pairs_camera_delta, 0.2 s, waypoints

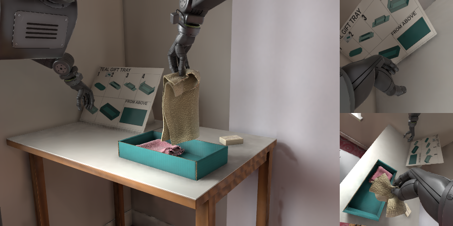R 33 -115 894, 19 98 -2, -59 13 80, 0, tips 15 39 102, 19 52 106, 3 48 105, -10 42 102, -23 44 92. L -352 -23 1269, -3 99 13, -51 10 -86, 43, tips 12 -12 105, 18 -67 105, 3 -68 105, -11 -68 102, -24 -69 92. Base. Camera 1082, -1 -98 -20

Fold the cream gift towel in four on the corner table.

R: position x=-16 y=-7 z=+19 rotation rx=+0.7 ry=+6.8 rz=+1.7 thumb thumb_x=+5 thumb_y=+36 thumb_z=-29 index index_x=-3 index_y=-29 index_z=-15 middle middle_x=+1 middle_y=-13 middle_z=-7 ring ring_x=+0 ring_y=+0 ring_z=+0 little little_x=+0 little_y=+0 little_z=+0 | L: position x=+0 y=+0 z=+0 rotation rx=+0.0 ry=+0.0 rz=-0.1 grip=+1 thumb thumb_x=+0 thumb_y=+0 thumb_z=+0 index index_x=+0 index_y=+0 index_z=+0 middle middle_x=+0 middle_y=+0 middle_z=+0 ring ring_x=+0 ring_y=+0 ring_z=+0 little little_x=+0 little_y=+0 little_z=+0 | base forward=+0 left=+0 turn_left=+0.0
